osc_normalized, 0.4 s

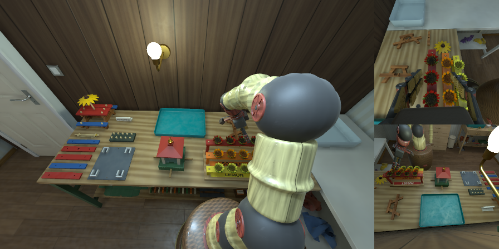R 397 -330 293, -20 -49 -85, -93 36 1, 80. Base. Camera 49 161 927, 63 -24 -74, -35 -94 0

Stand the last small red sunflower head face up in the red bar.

[0.012, 0.457, 0.343, 0.318, -0.138, 0.011, -0.21, 0.000, 0.000, 0.000]
